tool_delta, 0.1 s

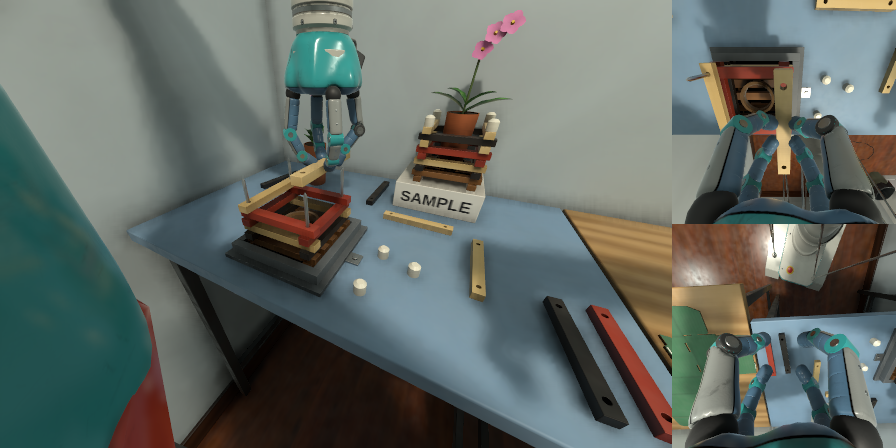R 200 82 28, 0 100 1, -25 -1 97, 44, tips 0 -28 123, 28 0 123, 0 29 123, -28 0 123. L -14 89 296, 0 100 0, 95 0 30, 19, tips 0 16 122, 17 0 122, 0 -17 122, -17 0 122. Base. Head 45 33. Camera 246, 0 54 84, 100 0 0

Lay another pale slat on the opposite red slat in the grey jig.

R500500500500500500501i501500500m500500500r500500500 L500501502500500500485t500485492i481501490m501521488r519501490 B500500500
